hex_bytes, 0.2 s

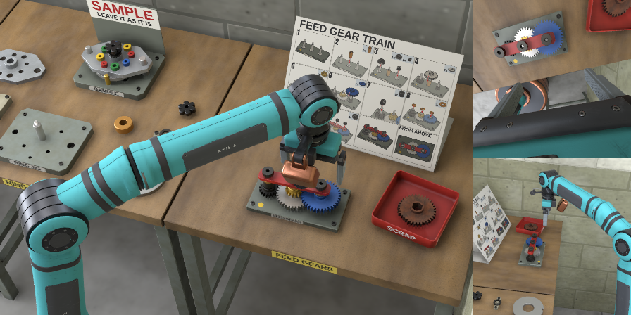R 58 1354 1074, 0 100 0, 93 0 -36, 110. Camera 1565, -6 77 64, 100 8 0

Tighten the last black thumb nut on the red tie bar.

done
